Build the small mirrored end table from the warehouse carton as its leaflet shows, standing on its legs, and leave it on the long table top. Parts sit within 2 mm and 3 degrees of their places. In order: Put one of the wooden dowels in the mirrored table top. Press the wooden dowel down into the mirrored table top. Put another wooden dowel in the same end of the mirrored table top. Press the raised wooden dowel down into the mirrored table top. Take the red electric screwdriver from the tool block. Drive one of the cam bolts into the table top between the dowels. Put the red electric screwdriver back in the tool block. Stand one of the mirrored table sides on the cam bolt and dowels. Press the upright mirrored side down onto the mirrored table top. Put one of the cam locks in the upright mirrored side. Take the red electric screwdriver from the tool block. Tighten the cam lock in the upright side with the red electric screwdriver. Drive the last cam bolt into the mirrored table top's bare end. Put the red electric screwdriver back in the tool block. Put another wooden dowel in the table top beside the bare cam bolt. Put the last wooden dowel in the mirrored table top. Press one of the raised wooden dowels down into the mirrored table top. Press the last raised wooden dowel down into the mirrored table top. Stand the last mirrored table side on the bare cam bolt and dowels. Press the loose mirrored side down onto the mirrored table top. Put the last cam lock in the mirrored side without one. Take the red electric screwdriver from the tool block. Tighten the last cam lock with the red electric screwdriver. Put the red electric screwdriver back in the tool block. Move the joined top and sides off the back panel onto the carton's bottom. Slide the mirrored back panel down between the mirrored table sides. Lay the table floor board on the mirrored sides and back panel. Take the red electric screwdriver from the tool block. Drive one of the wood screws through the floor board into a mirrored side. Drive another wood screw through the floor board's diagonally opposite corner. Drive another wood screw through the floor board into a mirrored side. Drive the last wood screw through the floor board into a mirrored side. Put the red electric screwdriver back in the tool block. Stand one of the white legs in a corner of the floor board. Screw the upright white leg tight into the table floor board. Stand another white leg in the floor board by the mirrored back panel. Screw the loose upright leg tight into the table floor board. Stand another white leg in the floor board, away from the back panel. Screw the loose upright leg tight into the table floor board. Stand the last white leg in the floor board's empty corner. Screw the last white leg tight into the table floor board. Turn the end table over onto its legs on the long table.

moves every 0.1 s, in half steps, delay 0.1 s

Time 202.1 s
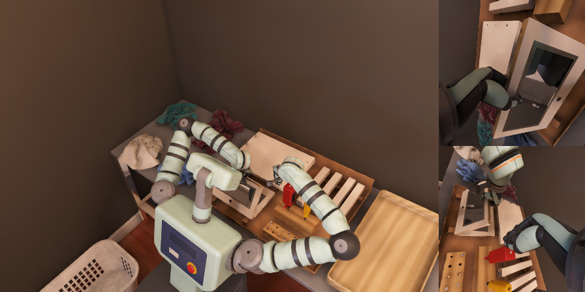C543 R532764473499600500483499599000t511535603i519541605m503543605e570741387 L492796509452587511428468439010t514473604i518449605m503450605e438738536

L508426506528512476500
L513432511526520475500
L518438518521528479500
L522442529518534487500
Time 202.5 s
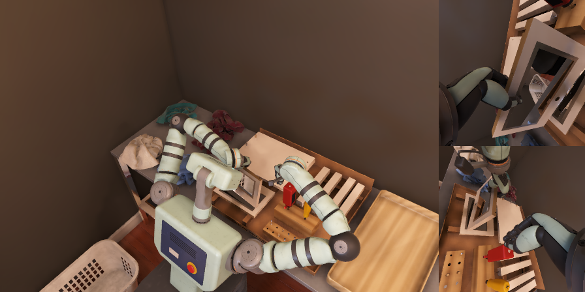C543 R533764473499600500483500599000t511535603i519541605m503543605e570741387 L495781512471590532418495442010t514473604i518450605m503450604e433731533

R497498501 L527444545508540497500
L530444562500546509500e484568541
L527448576497550514500
L522454587495552515500
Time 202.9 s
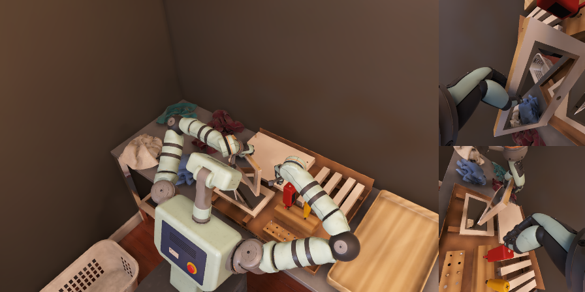C543 R533764473499600500483500599000t511535603i519541605m503543605e570741387 L502769522486588545405500469010t514473604i518450605m503450605e427740540

L516460593492554512500
L510466597492554507500
L504476600493552501500t500474489m500507497
L499486602494550495500
